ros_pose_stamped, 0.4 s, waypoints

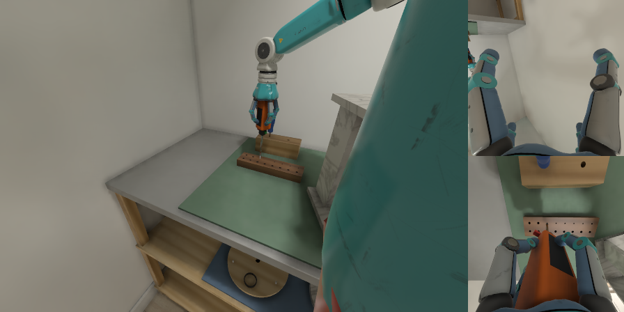R 396 -635 199, 2 0 -100, -80 60 -2, 35, tips 0 -23 122, 26 0 122, 0 26 122, -22 0 122. L 399 353 232, 74 -67 -2, 50 57 -66, 126, tips 0 86 115, 86 0 115, 0 -86 115, -86 0 115. Base. Head -55 30. Camera 127 -73 403, 50 -71 -50, -82 -58 0
right_pose: {position: {x: 0.3955, y: -0.6350, z: 0.1994}, orientation: {x: -0.447, y: 0.894, z: -0.006, w: 0.008}}
right_gripper: {position: 0.0353}
right_thumb: {thumb_x: 0.0000, thumb_y: -0.0225, thumb_z: 0.1222}
right_index: {index_x: 0.0265, index_y: 0.0000, index_z: 0.1224}
right_middle: {middle_x: 0.0000, middle_y: 0.0262, middle_z: 0.1225}
right_ring: {ring_x: -0.0223, ring_y: 0.0000, ring_z: 0.1219}
left_pose: {position: {x: 0.3990, y: 0.3530, z: 0.2325}, orientation: {x: 0.005, y: 0.713, z: -0.465, w: 0.524}}
left_gripper: {position: 0.1261}
left_thumb: {thumb_x: 0.0000, thumb_y: 0.0863, thumb_z: 0.1149}
left_index: {index_x: 0.0858, index_y: 0.0000, index_z: 0.1150}
left_middle: {middle_x: 0.0000, middle_y: -0.0858, middle_z: 0.1151}
left_ring: {ring_x: -0.0862, ring_y: 0.0000, ring_z: 0.1147}
base: {forward: 0.0000, left: 0.0000, turn_left: 0.000}
head: {pan: -0.956, tilt: 0.522}

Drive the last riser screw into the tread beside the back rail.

right_pose: {position: {x: 0.3943, y: -0.6345, z: 0.1983}, orientation: {x: -0.448, y: 0.894, z: -0.004, w: 0.008}}
right_gripper: {position: 0.0209}
right_thumb: {thumb_x: 0.0000, thumb_y: 0.0142, thumb_z: 0.0933}
right_index: {index_x: -0.0224, index_y: 0.0000, index_z: 0.0775}
right_middle: {middle_x: 0.0000, middle_y: -0.0222, middle_z: 0.0763}
right_ring: {ring_x: 0.0233, ring_y: 0.0000, ring_z: 0.0763}
left_pose: {position: {x: 0.3998, y: 0.3520, z: 0.2326}, orientation: {x: 0.005, y: 0.714, z: -0.465, w: 0.524}}
left_thumb: {thumb_x: 0.0000, thumb_y: 0.0862, thumb_z: 0.1149}
left_index: {index_x: 0.0855, index_y: 0.0000, index_z: 0.1150}
left_middle: {middle_x: 0.0000, middle_y: -0.0861, middle_z: 0.1152}
left_ring: {ring_x: -0.0862, ring_y: 0.0000, ring_z: 0.1152}
